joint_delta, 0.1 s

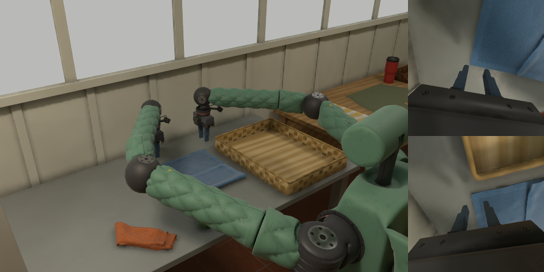R joints 100 19 -96 66 100 -91 -42, 970 -50 81, 0 0 -100, -100 3 0, 34. L joints 103 30 -102 68 102 -90 -55, 981 215 82, 0 1 -100, -100 3 0, 34. Torso joints 443. Base. Camera -365 925 932, 72 -53 -46, -60 -80 -2

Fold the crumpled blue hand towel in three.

R483500493505489521510500 L485502490502498527493500 B500500500
